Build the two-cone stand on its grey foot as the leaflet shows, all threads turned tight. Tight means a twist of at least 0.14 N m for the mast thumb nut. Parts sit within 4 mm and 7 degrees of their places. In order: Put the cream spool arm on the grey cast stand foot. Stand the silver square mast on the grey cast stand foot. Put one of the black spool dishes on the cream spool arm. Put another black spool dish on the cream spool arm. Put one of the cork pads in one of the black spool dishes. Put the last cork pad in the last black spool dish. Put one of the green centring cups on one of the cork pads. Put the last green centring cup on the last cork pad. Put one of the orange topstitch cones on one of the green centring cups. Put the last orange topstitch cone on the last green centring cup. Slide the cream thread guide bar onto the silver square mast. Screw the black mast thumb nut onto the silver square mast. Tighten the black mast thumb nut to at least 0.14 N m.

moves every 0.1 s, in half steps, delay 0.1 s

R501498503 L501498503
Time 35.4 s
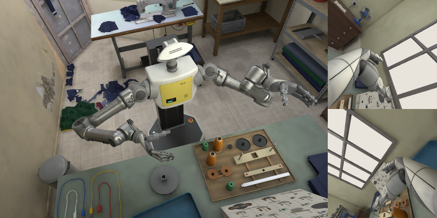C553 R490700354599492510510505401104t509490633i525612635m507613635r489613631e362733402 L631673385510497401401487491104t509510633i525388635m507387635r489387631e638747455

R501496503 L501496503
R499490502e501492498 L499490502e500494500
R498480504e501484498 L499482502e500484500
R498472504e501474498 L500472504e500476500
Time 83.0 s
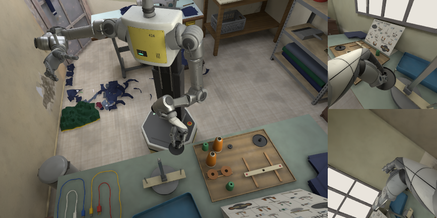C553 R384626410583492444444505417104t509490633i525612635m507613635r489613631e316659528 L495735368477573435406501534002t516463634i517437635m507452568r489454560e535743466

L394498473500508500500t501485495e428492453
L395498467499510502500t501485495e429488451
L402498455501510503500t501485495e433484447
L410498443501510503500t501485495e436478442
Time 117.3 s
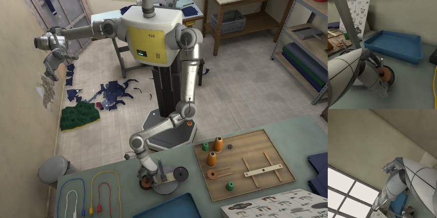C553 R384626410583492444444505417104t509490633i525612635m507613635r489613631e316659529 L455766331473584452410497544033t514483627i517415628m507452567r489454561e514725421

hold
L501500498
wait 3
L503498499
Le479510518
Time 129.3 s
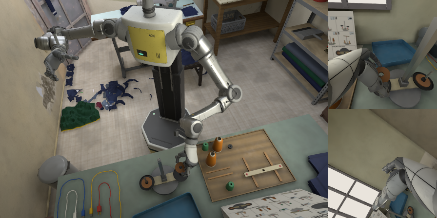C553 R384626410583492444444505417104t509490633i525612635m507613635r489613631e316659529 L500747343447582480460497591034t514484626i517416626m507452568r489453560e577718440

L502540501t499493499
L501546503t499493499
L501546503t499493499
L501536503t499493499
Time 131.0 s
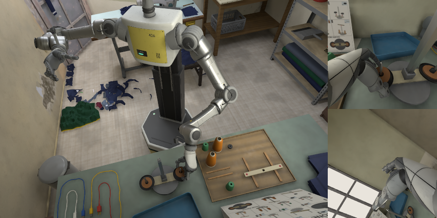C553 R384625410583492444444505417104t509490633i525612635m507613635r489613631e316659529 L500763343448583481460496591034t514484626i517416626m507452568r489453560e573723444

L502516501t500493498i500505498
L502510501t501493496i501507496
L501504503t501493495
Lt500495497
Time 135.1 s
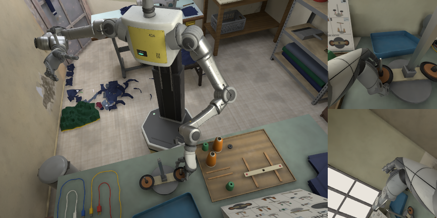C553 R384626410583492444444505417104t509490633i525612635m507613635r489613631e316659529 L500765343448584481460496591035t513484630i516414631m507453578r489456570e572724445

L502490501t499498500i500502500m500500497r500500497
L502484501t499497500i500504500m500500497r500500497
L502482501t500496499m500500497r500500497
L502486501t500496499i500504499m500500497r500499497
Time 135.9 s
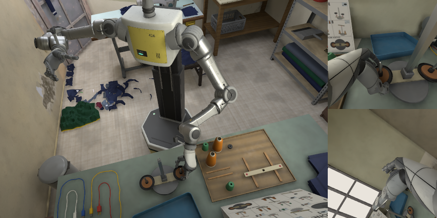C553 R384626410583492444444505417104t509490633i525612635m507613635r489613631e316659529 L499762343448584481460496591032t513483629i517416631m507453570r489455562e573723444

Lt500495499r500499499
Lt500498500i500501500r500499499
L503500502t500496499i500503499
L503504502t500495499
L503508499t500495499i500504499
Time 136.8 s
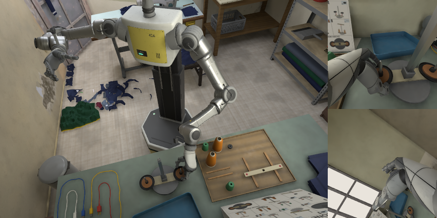C553 R384626410583492444444505417104t509490633i525612635m507613635r489613631e316659529 L500763343448584481460496591034t513484629i517416630m507452568r489454560e573724445

L503492499t500494499
L502486501t500494499i500504499
L503482502t500493499
L503482502t500493499e508492490
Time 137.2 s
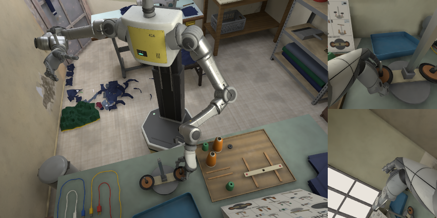C553 R384626410583492444444505417104t509490633i525612635m507613635r489613631e316659529 L500762343448584481460496591034t513484629i517416630m507452568r489454560e573723444

L502484501t500493499e508492490
L502490501t500493499
Lt500493499
Lt500493499
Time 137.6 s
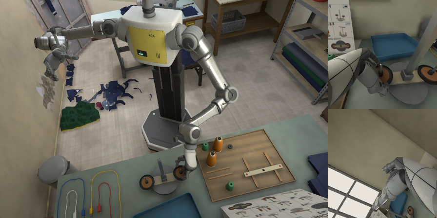C553 R384626410583492444444505417104t509490633i525612635m507613635r489613631e316659529 L500760343448584481460496591034t513484629i517416630m507452568r489454560e574722443

Lt500493499
Lt500493499
Lt500493499
Lt500493499
Lt500493499
Lt500493499
Lt500493499
Lt500493499
Lt500493499
Lt500493499
Lt500493499
Lt500493499
Lt500493499
Lt500493499
Lt500493499
Lt500493499
Lt500493499
Lt500493499
Lt500493499
Lt500494499
Lt500494499
Lt500493499
Lt500493499
Lt500493499
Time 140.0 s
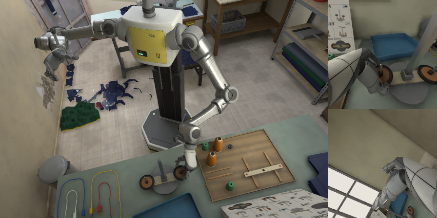C553 R384626410583492444444505417104t509490633i525612635m507613635r489613631e316659529 L500760343448584481460496591034t513484629i517416630m507452568r489454560e574722443

Lt500493499
Lt500494499
Lt500494499
Lt500493499
Lt500493499
Lt500493499
Lt500493499
Lt500493499
Lt500493499
Lt500493499
Lt500493499
Lt500493499
Lt500494499
Lt500494499
Lt500493499
Lt500493499
Lt500493499
Lt500493499
Lt500494499
Lt500493499
Lt500493499
Lt500493499
Lt500493499
Lt500494499
L503502504t500494499
L502508505t500493499
L502512505t500494499
L500514504t500494499
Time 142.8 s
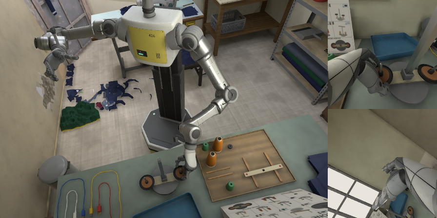C553 R384626410583492444444505417104t509490633i525612635m507613635r489613631e316659529 L500761343448584481460496591034t513484629i517415630m507452568r489454560e574722444

L500514504t500494499
L501512503t500494499
L501508503t500494499i501506499
Lt500494499
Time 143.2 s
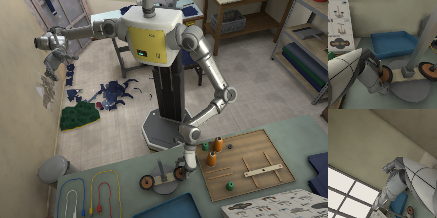C553 R384626410583492444444505417104t509490633i525612635m507613635r489613631e316659528 L500764344448584481460496591034t513483629i517415630m507452568r489454560e573724445

Lt500494499
Lt500495499
Lt500494499
Lt500494499
Lt500494499
Lt500495499i500505499
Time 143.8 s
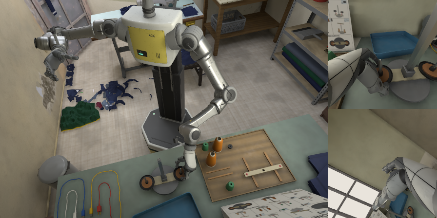C553 R384626410583492444444505417104t509490633i525612635m507613635r489613631e316659529 L500764344448584481460496591034t514483628i517415630m507452568r489454560e573724445

Lt500498500i500502500
Lt500500501i500500501
Lt500501501i500499501
Lt500501501i500499501
Lt499502502i500498502m500500501r500500501
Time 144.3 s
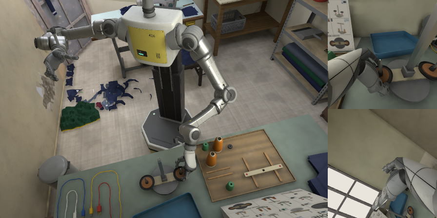C553 R384626410583492444444505417104t509490633i525612635m507613635r489613631e316659529 L500764344448584481460496591034t513484629i517415631m507452568r489454560e573724445

L502498501t499506504i500494504m500501506r500502505
Lt499506503i500494503r500501506
Lt499505502i499495502m500500507r500501506
Li499498500m500500506r500501506
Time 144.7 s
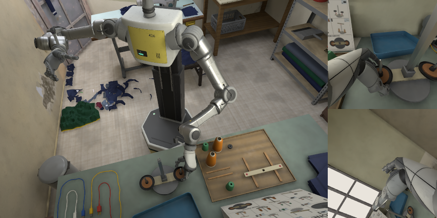C553 R384626410583492444444505417104t509490633i525612635m507613635r489613631e316659528 L500764344448584481460496591042t512489633i517409634m507453573r489455564e573724445

Lm500500505
Lr500501503
Li500499500
Lm500500501
hold
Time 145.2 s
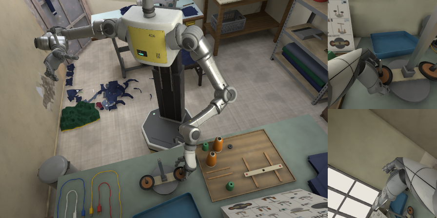C553 R384626410583492444444505417104t509490633i525612635m507613635r489613631e316659528 L500764344448584481460496591046t512492633i516407635m507453580r489457571e573724445

hold
L509482505
L518466508
L526448510
L530438512e540468495
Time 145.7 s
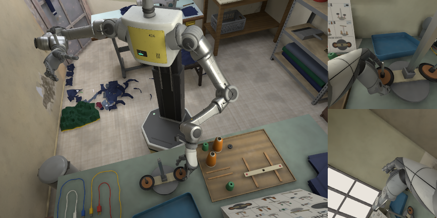C553 R384626410583492444444505417104t509490633i525612635m507613635r489613631e316659528 L502760345448584481460496591046t512492633i516406635m507453580r489457571e575723445

L525438512e539466492
L520446509e528470490
L511466504
hold
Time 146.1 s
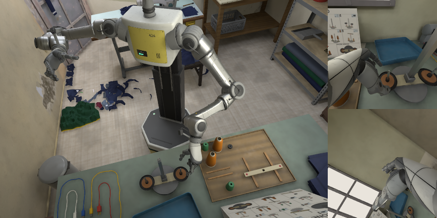C553 R384625410583492444444505417104t509490633i525612635m507613635r489613631e316659529 L507748346448583481459496591046t512492633i516406635m507453580r489457571e582717445

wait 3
Lt500502500i500497501
Lt499508501i500491501
Lt498514500i500486500
Lt497515500i500486499
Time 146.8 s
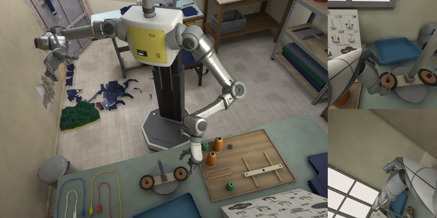C553 R384625410583492444444505417104t509490633i525612635m507613635r489613631e316659529 L507748346448584481460496591051t511494634i516402636m507453580r489457571e583716444

Lt498510499
hold
hold
hold
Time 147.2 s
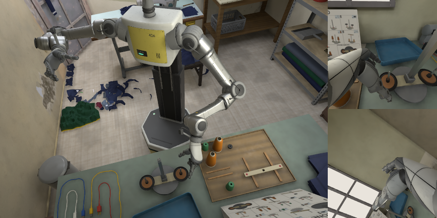C553 R384626410583492444444505417104t509490633i525612635m507613635r489613631e316659529 L507748346448584481460496591073t509510633i516388634m507453580r489457571e583716444

hold
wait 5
L531498497496498503500t500498500i500505501
L563498489494496506500t501494500i500508501
L593498485495496509500t501492501i500510501
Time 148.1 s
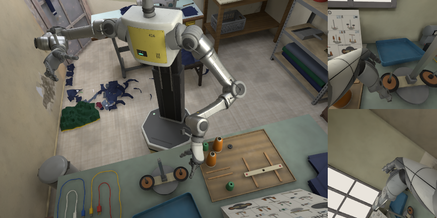C553 R384626410583492444444505417104t509490633i525612635m507613635r489613631e316659529 L510747345448583480459496591070t509508633i516391635m507453580r489457571e584715445

L605498483494494510500t501490500i500510500e550468537
L613498483491494511500t502490500i500510500e548466538
L614498481491494511500t502489500i500504500e541468537
L614498481491494511500t501496500i500504500e535470531
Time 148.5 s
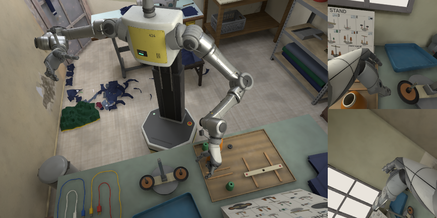C553 R384625410583492444444505417104t509490633i525612635m507613635r489613631e316659529 L532747341442578474456497590051t511496634i516405635m507453580r489457571e594709453

L611498482491492511500t501495500i500504500e531470526
L611498482491492509500t500497500m500500499
L611498482491492509500t500499500i500501500m500501500
L611506482492492510500t500499500i500501500
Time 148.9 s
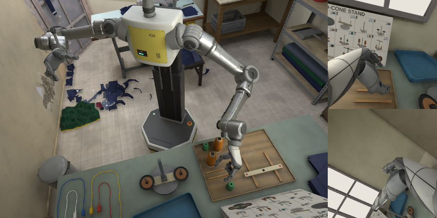C553 R384625410583492444444505417104t509490633i525612635m507613635r489613631e316659529 L555747337438572467452499588043t512490634i516408635m507453580r489457571e601702459

L605514483492494510500m500500501
L580528487493494508500
L550540493495496504500
L522532498
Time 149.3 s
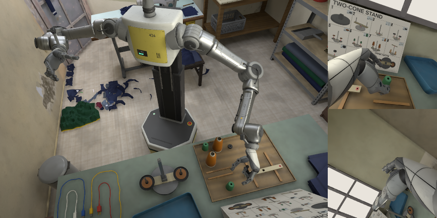C553 R385625410583493444444505417104t509490633i525612635m507613635r489613631e316659528 L574751333435566462449499586042t512490634i516409635m507453581r489457571e605696459

hold
L501500503
hold
hold
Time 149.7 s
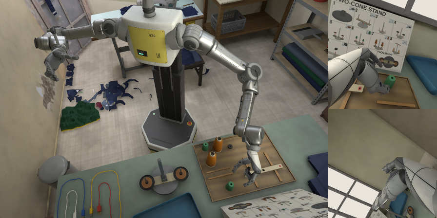C553 R384625410583492444444505417104t509490633i525612635m507613635r489613631e316659528 L576754333435565461449500586042t512490634i516409635m507453581r489457571e604697459

hold
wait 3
L496496503
hold
hold
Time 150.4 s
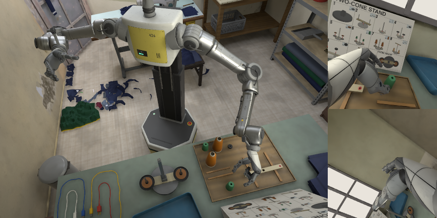C553 R385625410583492444444505417104t509490633i525612635m507613635r489613631e316659528 L575754333435566461449500586042t512490634i516409635m507453581r489457571e604698459

hold
L485516494t500498500i500503500
L469532485499500502500t501495500i500505500
L461540480t501492500i500505500
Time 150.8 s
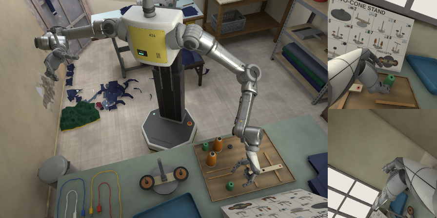C553 R385625410583493444444505417104t509490633i525612635m507613635r489613631e316659528 L573757332435565461449500586041t512489634i516411635m507453581r489457571e603699458

L465536481t500497500i500505500
L473530487t500499500i500505500
L480520491t500499500i500503500
L489510496
